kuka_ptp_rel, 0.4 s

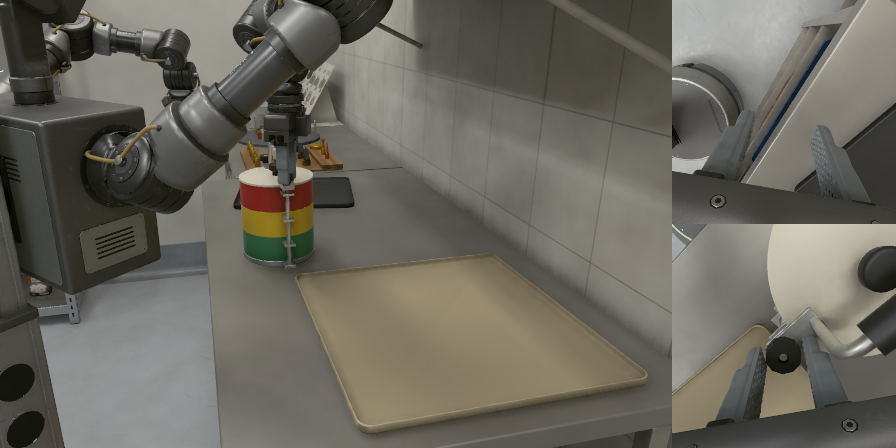R joints 149 42 -118 136 -70 40 -112, 358 -279 195, -1 0 -100, 93 38 -1, 32. L joints 123 25 -123 87 -73 30 34, 581 260 122, 1 0 -100, 91 -41 1, 49. Torso joints 634. Base. Camera -453 -963 484, 77 54 -35, 57 -82 0

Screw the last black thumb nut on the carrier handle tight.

R: PTP_REL {A1 -0.02, A2 0.29, A3 0.08, A4 0.11, A5 0.01, A6 -0.18, A7 5.07}
L: PTP_REL {A1 -0.03, A2 -0.09, A3 -0.01, A4 -0.08, A5 -0.01, A6 0.03, A7 0.00}
